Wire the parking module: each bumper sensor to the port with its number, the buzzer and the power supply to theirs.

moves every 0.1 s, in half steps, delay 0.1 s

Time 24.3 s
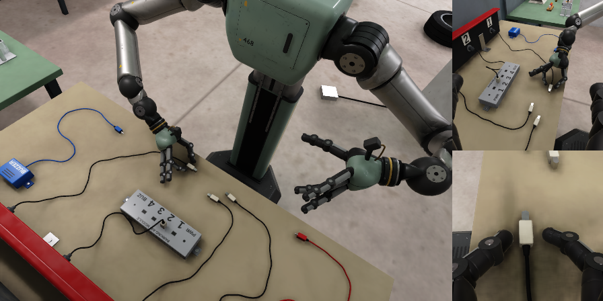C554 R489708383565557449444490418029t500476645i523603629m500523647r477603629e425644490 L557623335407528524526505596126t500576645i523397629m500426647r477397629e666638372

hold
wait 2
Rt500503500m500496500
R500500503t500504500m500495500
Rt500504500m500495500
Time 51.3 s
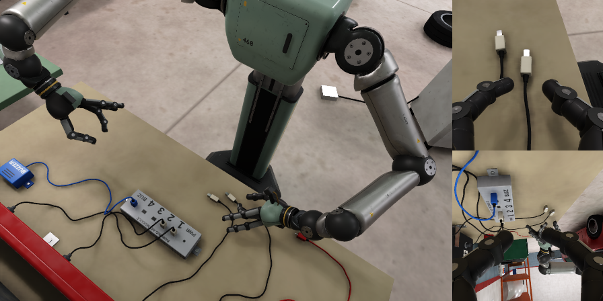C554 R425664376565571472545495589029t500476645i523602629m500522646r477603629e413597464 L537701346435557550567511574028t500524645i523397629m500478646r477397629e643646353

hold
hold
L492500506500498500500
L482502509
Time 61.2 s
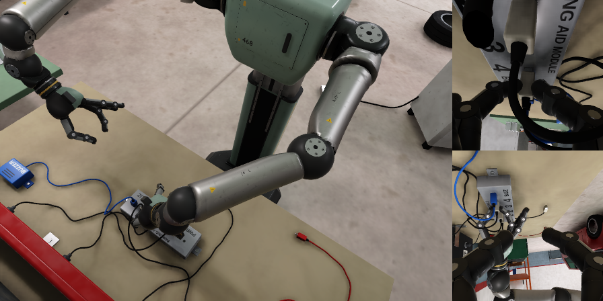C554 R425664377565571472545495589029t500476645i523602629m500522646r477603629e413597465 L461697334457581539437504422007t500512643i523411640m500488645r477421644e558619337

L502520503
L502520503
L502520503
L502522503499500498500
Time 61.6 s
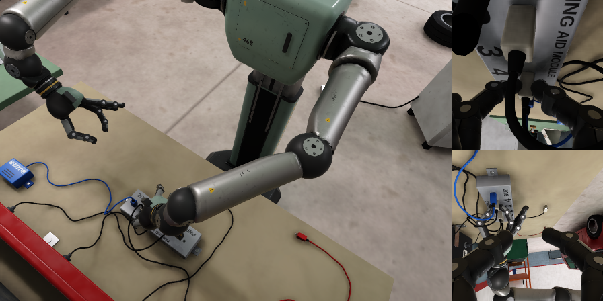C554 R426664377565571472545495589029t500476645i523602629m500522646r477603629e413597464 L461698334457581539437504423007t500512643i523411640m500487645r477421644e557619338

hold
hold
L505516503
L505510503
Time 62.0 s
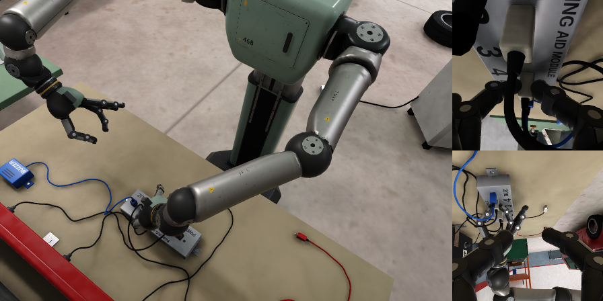C554 R426664377564571472545495589029t500476645i523602629m500522646r477603629e413597464 L461698334457581539437504423007t500512642i523411640m500487645r477421644e557619338

L504504502
L505498503
L505496503
L504494502
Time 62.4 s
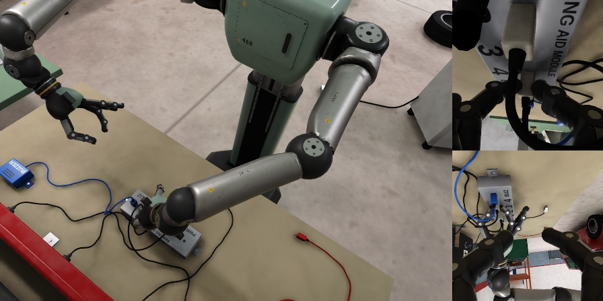C554 R425665377565571472545495589029t500476645i523602629m500522646r477603629e413597464 L461698334458582539437504423007t500512643i523411640m500487645r477421644e558619338

hold
L504494502
hold
hold
L504498502
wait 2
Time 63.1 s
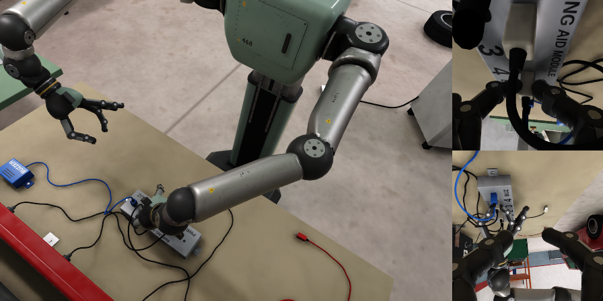C554 R425664377565571472545495589029t500476645i523602629m500522646r477603629e413597465 L461698334457582539437504423007t500512643i523411640m500488645r477421644e558619338

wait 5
L504496502t500473484m500541472
L504494502501500502500t500491496m500514494
Lt500501500m500501500
Lm500500499
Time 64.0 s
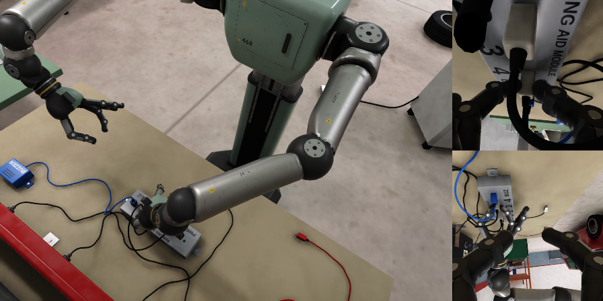C554 R425665377565571472545495589029t500476645i523602629m500522646r477603629e413597465 L461698334457581540437505423009t500514643i523411640m500487646r477421644e558619337

L504496502501500502500m500500499
Lt500500499
L504498502501500502500t500502500m500498500
L506496501t500507500i500495496m500494500r500491496
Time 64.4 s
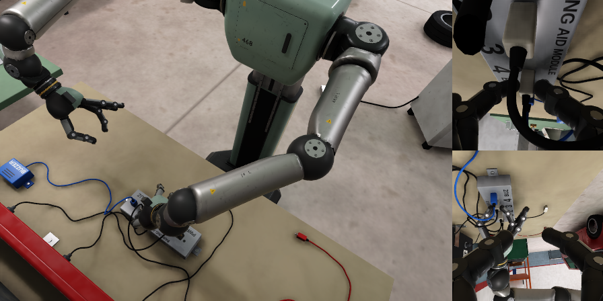C554 R425664377565571472545495589029t500476645i523602629m500522646r477603629e413597465 L461698334457581540437505423013t500515643i523411640m500485646r477421644e559619337

L510484497t500510501i500493495m500492501r500486492
L515468496t500507501i500492494m500495501r500486492
L525450493i500491493r500487491
L537436492503498500500t500501501i500495496r500489492
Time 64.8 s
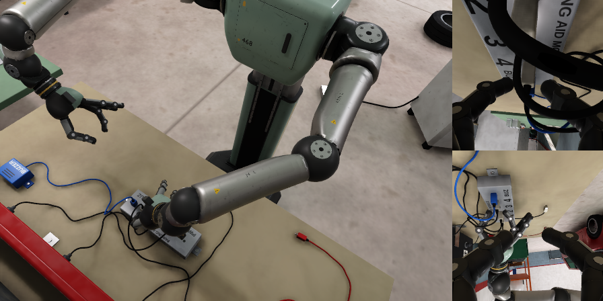C554 R425665377565571472545495589029t500476645i523602629m500522646r477603629e413597465 L462693334456580540437505423028t500523644i523404635m500478646r477407637e561618336

L552428492509484495500
L569432497520468487500i500497497r500496496
L578444502537444479500
L583458509549424472500i500497497r500498498
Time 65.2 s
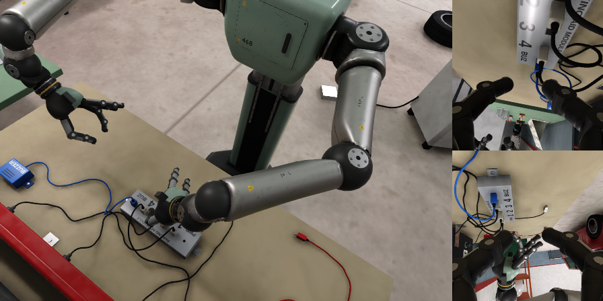C554 R425664377565571472545495589029t500476645i523602629m500522646r477603629e413597465 L474679332454579541452516414028t500524645i523400632m500478647r477399631e575615330

L581474513555414467500r500498498
L574486513560414466500i500497497
L571498516563414466500r500496496
L571504516565414467500r500496496
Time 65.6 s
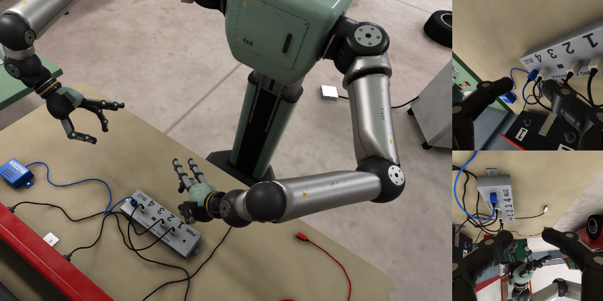C554 R425664377565571472545495589029t500476645i523602629m500522646r477603629e413597465 L490674334446574541517557419028t500524645i523401632m500478647r477401633e597623328

L568510518565416467500i500497498
L565514518568420467500
L563522519569420469500i500496496e580530531
L562528520572420469500i500498498
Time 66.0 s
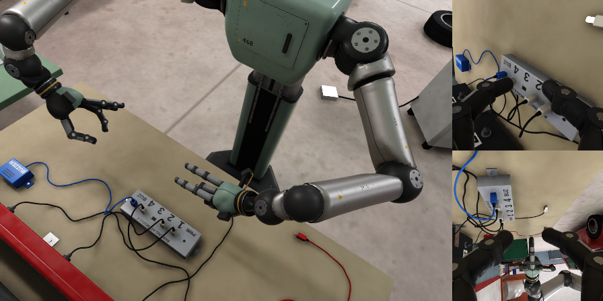C554 R426664377565571472545495589029t500476645i523602629m500522646r477603629e413597465 L504676338438568540567572481028t500524645i523399631m500478647r477401633e616633334

L558534523575422469500
L556538523575426472500
L551548523575428472500
L544556524569436474500
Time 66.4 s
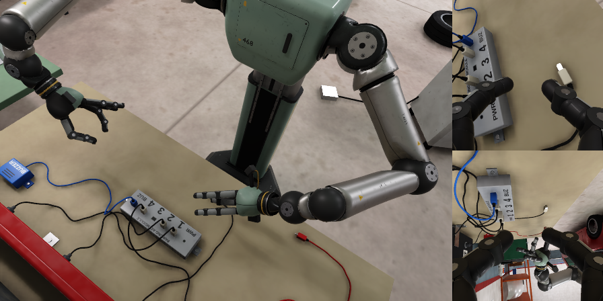C554 R426664377565571472545495589029t500476645i523602629m500522646r477603629e413597464 L516684342430561537569545557028t500524645i523398629m500478647r477401633e634639343

L533564523554452481500
L520564520534470489500
L507556515516484495500
L500544510
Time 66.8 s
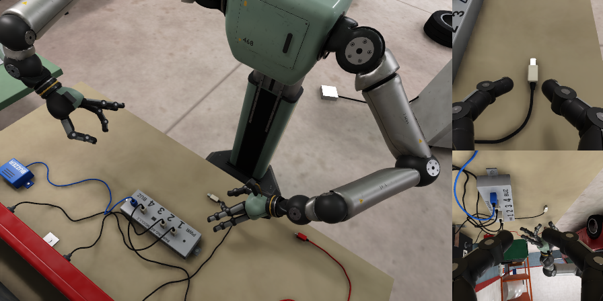C554 R426664377564571472545495589029t500476645i523602629m500522646r477603629e413597464 L522698346426557535550511586028t500524645i523398629m500478647r477401633e643643351

L499524506500500500500
hold
L501498502
hold
hold
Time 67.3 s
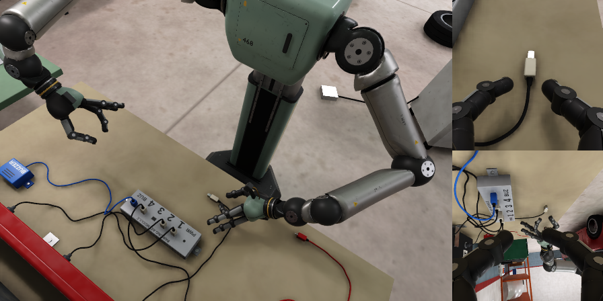C554 R426664376565571472545495589029t500476645i523602629m500522646r477603629e413597464 L522702347426557535549511587028t500524645i523398629m500478647r477401633e643646353

hold
hold
L498500501
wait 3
L494500505
L486504511500502500500
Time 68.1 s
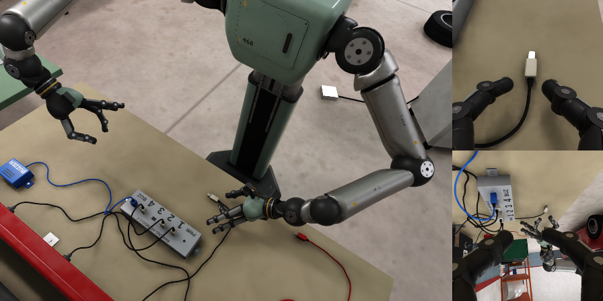C554 R426664376565571472545495589029t500476645i523602629m500522646r477603629e413597464 L521703347426557535549511587028t500524645i523398629m500478647r477401633e643646353

L480508513
L480512513500502500500
L481516512
L486518511
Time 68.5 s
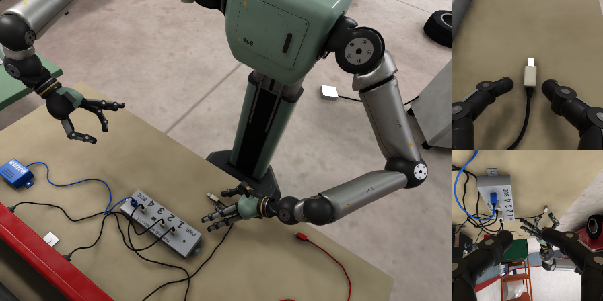C554 R425664376565571472545495589029t500476645i523602629m500522646r477603629e413597464 L517705349426557536550510586028t500524645i523398629m500478647r477401633e639649353

L491516507
L495512507
L500506503
L501502502
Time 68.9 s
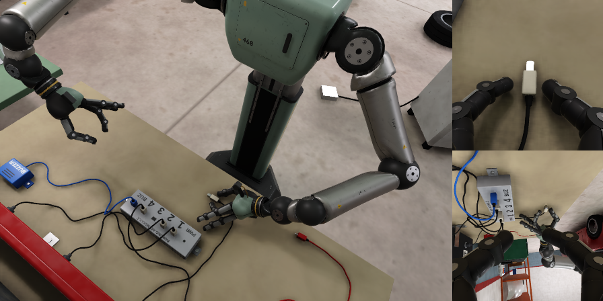C554 R426664377565571472545495589029t500476645i523602629m500522646r477603629e413597464 L515708351426557536550510586028t500524645i523398629m500478647r477401633e636652353

hold
Lt500501500
Lt500499500m500502500
Lt500495500m500505500
Lm500505500
L502500499t500495500m500505500
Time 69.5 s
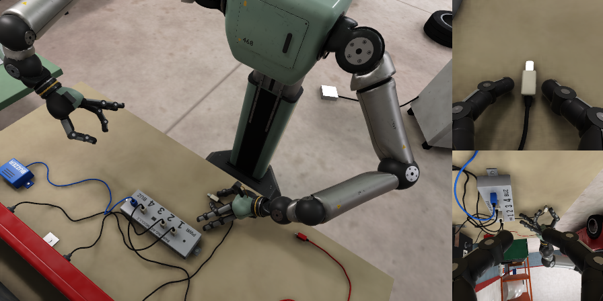C554 R426664377565571472545495589029t500476645i523602629m500522646r477603629e413597464 L515708351426557536550510586026t500523645i523398629m500479647r477401633e636652353

Lt500495500m500505500
Lt500495500m500505500
L501498502t500495500m500505500
Lt500495500m500505500
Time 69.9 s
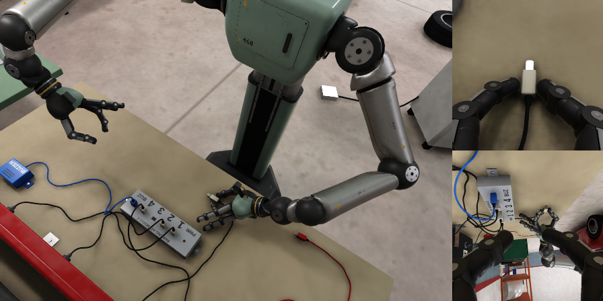C554 R426664377565571472545495589029t500476645i523602629m500522646r477603629e413597464 L515709351426557536550510586014t500518645i523398629m500485647r477401633e636652353

Lt500492497i500501501m500513495r500497497
Lt500478488i500505504m500534479r500499499
Lt500474486i500506505m500539474r500503502
Lt500481490i500506505m500530482r500506504
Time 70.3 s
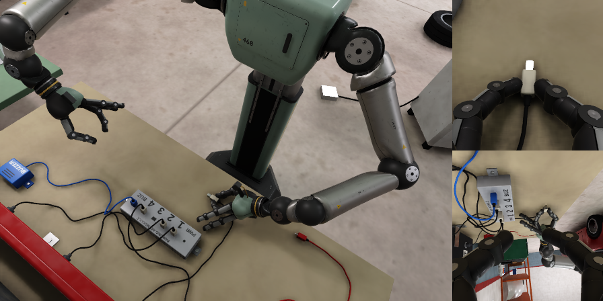C554 R426664376565571472545495589029t500476645i523602629m500522646r477603629e413597464 L515708351426557536550510586009t500515645i523399631m500488647r477402633e636652353

Lt500482491i500506505m500529483r500505504
Li500507505r500502502
Lt500478488i500507505m500535478
L501498502t500472484i500507504m500542470r500501501
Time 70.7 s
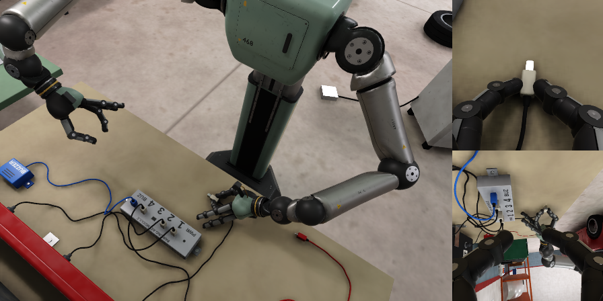C554 R426664377565571472545495589029t500476645i523602629m500522646r477603629e413597464 L515708351426557536550511586008t500514644i523407637m500488646r477410639e636652353

L501484502t500469480i500507504m500546463
L500466500498502501500t500466477i500506504m500549457
L495446497488510504500t500471482i500507504m500545465r500502501
L486434495476522508500t500476487i500507504m500539473r500503502e485472468
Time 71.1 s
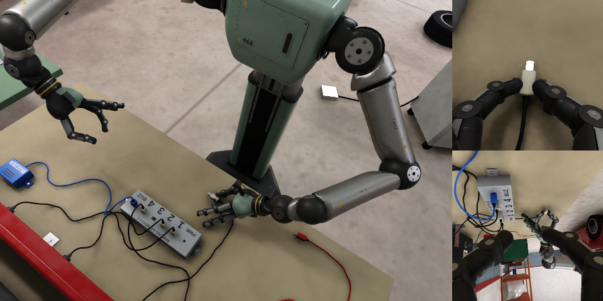C554 R425664376565571472545495589029t500476645i523602629m500522646r477603629e413597464 L515705350426557536551511586007t500513643i523415642m500488646r477411640e637651352

L474426490458538515500t500482491i500504502m500533480
L466424486443552522500t500484493m500530483r500499499
L459430484436562525500r500497498
L457440480431568526500t500479489i500499499m500535478
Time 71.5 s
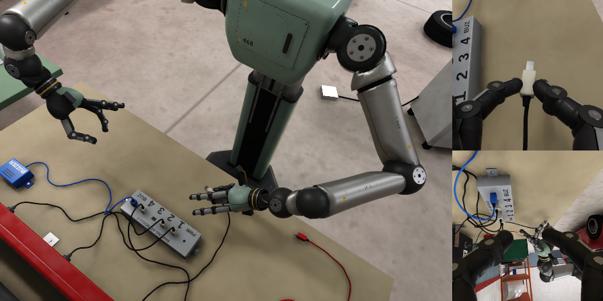C554 R426664377564571472545495589029t500476645i523602629m500522646r477603629e413597464 L510690348430561538567540562008t500514644i523421645m500488646r477415643e632644345

L453448479431572529500t500474486m500539473
L452456477433572527500t500471482i500500499m500544466
L452466477434574529500t500468479i500501500m500547460
L450472478435576530500t500465476i500502501m500550454r500497498
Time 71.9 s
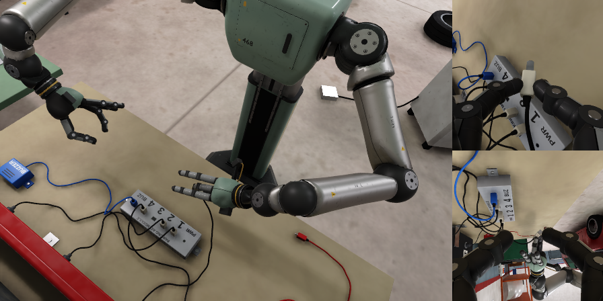C554 R425664376565571472545495589029t500476645i523602629m500522646r477603629e413597464 L499679343437567540572570496008t500514644i523420644m500488646r477415642e616637335

L450478478438578531500t500464475m500552451
L452482477439578530500
L450488478439580532500
L450496478441580531500
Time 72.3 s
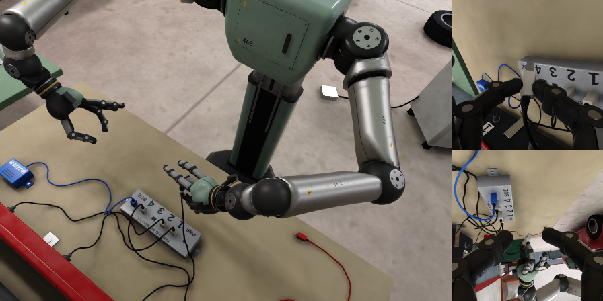C554 R425664376565571472545495589029t500476645i523602629m500522646r477603629e413597465 L488675338445573541533564431007t500513643i523422645m500488646r477415642e599627330

L450504478443582532500
L452514477447582529500e411448503
L453528479449580529500e413452509
L457538480457568526500t500463474
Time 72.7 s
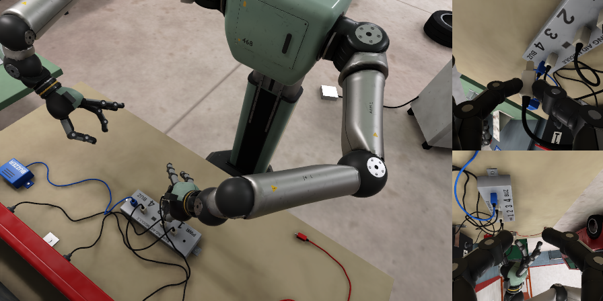C554 R425664377564571472545495589029t500476645i523602629m500522646r477603629e413597465 L477676333453579540470529409007t500513643i523422645m500488646r477415642e582617329

L469548486472544517500
L480554490486522508500
L492550496495508504500t500465476m500551455
L499538498t500469481i500503501m500546464r500499499
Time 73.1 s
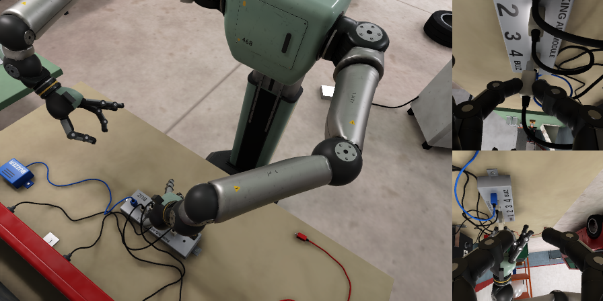C554 R425665377565571472545495589029t500476645i523602629m500522646r477603629e413597465 L469686330457582539437505422007t500513643i523422645m500488646r477414642e568613332

L503520500t500474486i500505502m500541472r500501501
Lt500479490i500505502m500534479
Lt500483492i500502501m500529483r500498498
Lt500482492i500499499r500497498
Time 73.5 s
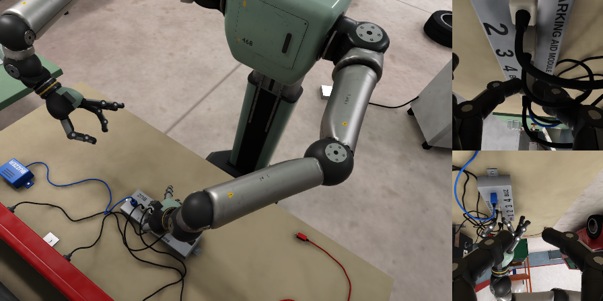C554 R425664377565571472545495589029t500476645i523602629m500522646r477603629e413597465 L469692329457581539437504423008t500514643i523426647m500488646r477416643e566616333

L504498502498500501500i500497499r500498499
Lm500530483r500502501
L503500500i500497499r500501500
L501506502r500499499
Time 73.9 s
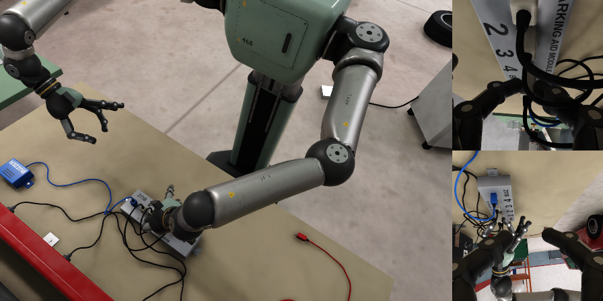C554 R425664377565571472545495589029t500476645i523602629m500522646r477603629e413597465 L469692329457582539437503423008t500514644i523424646m500488646r477414642e567616333

L502514503r500501500
L504518502
L504516499r500504502
L504514502r500504502
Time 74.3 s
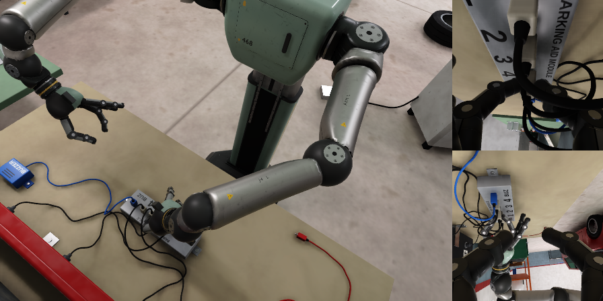C554 R425665377565571472545495589029t500476645i523602629m500522646r477603629e413597465 L469695329457582539437503423008t500514644i523423646m500488646r477417643e566617333

L504510502t500479490m500533481
Lt500475487m500538476
Lt500472484m500542470r500502501
Lt500468480m500546463
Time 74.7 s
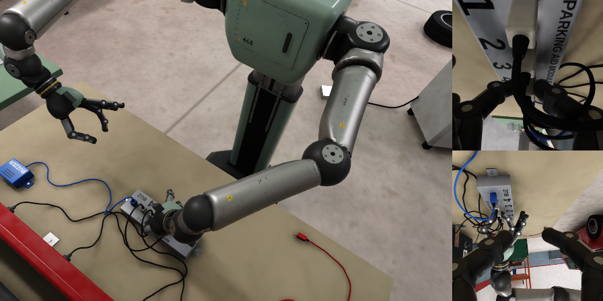C554 R425664377565571472545495589029t500476645i523602629m500522646r477603629e413597464 L469696329457581539437503423008t500514644i523423646m500488646r477420644e566618334

Lt500465477m500550458
L504506502t500463473m500552451
L502510503
L501514502
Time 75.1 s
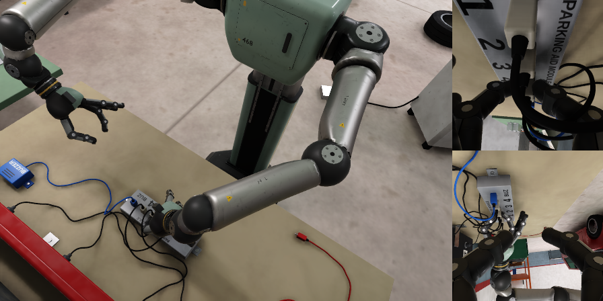C554 R425664377565571472545495589029t500476645i523602629m500522646r477603629e413597464 L469696329457581539437503423007t500513643i523423646m500488646r477421645e566618334

L503518500t500464475
L502520503
L502524503
L501526502
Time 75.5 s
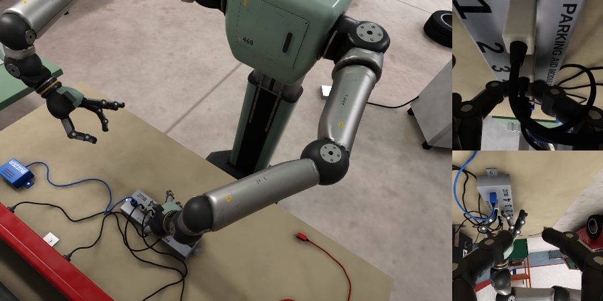C554 R426664377564571472545495589029t500476645i523602629m500522646r477603629e413597464 L469697329456581539437503423007t500512642i523423646m500487646r477421645e565619334

L502522503
hold
L502522503
hold
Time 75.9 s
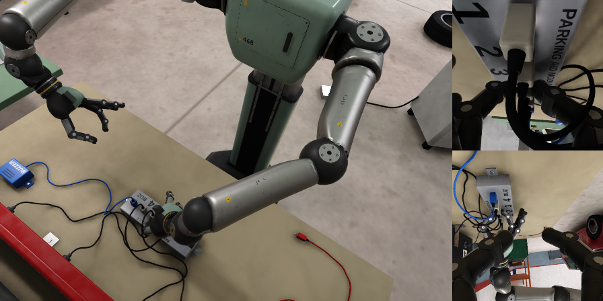C554 R426664377564571472545495589029t500476645i523602629m500522646r477603629e413597464 L468698329456581539437503423007t500512642i523423646m500487646r477421645e565619335

hold
L502516503
L504510505
L502504503
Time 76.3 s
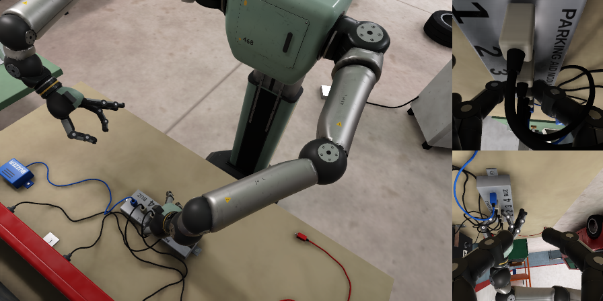C554 R426664377565571472545495589029t500476645i523602629m500522646r477603629e413597464 L468698329457581539437503423007t500512642i523423646m500487646r477421645e564619335

L504500502
L504496502
L504494502
hold
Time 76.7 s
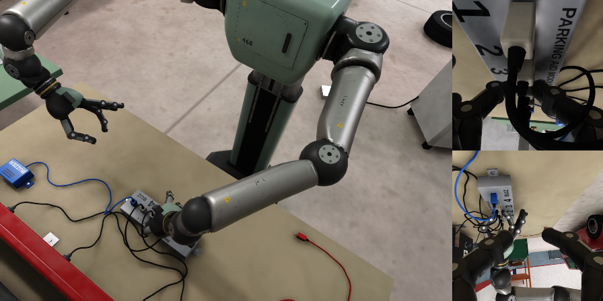C554 R425665377565571472545495589029t500476645i523602629m500522646r477603629e413597464 L468698329457582539437504423007t500512643i523423646m500487646r477421645e565619334

hold
Lt500468479i500497498m500550458r500498499
Lt500483491i500487493m500532481r500489494
L504496502501500502500t500504500i500483490m500502497r500485491
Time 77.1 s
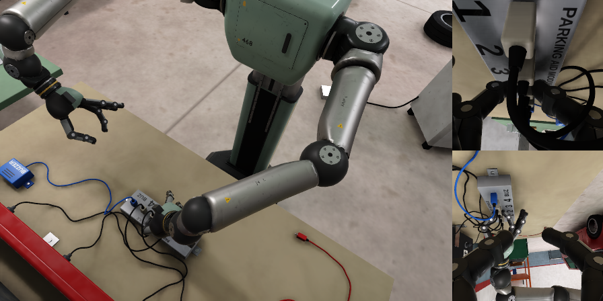C554 R425664377565571472545495589029t500476645i523602629m500522646r477603629e413597465 L469698329457582539437503423007t500512643i523421645m500487646r477420645e565619334

Lt500511502i500482489m500490500r500481487
Lt500512502i500485489m500489500r500485489
L504498502501500502500t500510502m500489501
L504500502t500505501m500496501
